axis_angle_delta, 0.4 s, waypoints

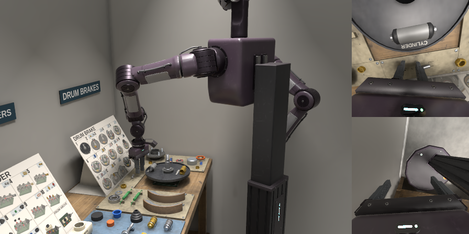R 26 -233 727, 0 -1 -100, -71 71 -1, 110. L 445 254 887, -1 0 -100, -25 97 1, 29. Base. Camera -675 1167 1502, 67 -70 -24, -73 -68 -2

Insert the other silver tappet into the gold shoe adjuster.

right position: 0.0 0.0 0.0
left position: 0.0 0.1 -1.3; rotation: -0.53 -0.84 -0.16 0.5; gripper: 0.0
base: 0.0 0.0 0.0
